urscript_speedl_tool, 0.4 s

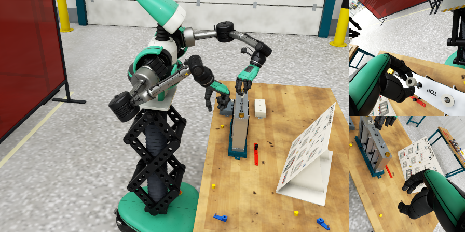R 163 659 1258, -2 100 -1, 91 2 42, 29, tips 16 25 124, 24 69 125, 7 69 125, -10 40 66, -21 39 59. L 329 744 1579, 0 100 -1, 76 0 65, 19, tips 15 -26 124, 24 -61 125, 6 -59 125, -10 -42 56, -22 -42 51. Base. Camera 1012, 0 49 87, 100 0 0

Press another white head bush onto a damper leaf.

speedl(in_tool([0.000, 0.000, 0.000, 0.00, 0.00, 0.00]), a=5) # right
rq_move(177) # right
set_thumb([0.000, 0.000, 0.000]) # right
set_index([0.000, 0.000, 0.000]) # right
set_middle([0.000, 0.000, 0.000]) # right
set_ring([0.000, 0.000, 0.000]) # right
set_little([0.000, 0.000, 0.000]) # right
speedl(in_tool([-0.001, 0.000, 0.024, 0.00, -0.01, 0.00]), a=5) # left
rq_move(245) # left
set_thumb([0.000, 0.000, 0.000]) # left
set_index([0.000, 0.000, 0.000]) # left
set_middle([0.000, 0.000, 0.000]) # left
set_ring([0.000, 0.000, 0.000]) # left
set_little([0.000, 0.000, 0.000]) # left
set_base([0.000, 0.000, 0.000])
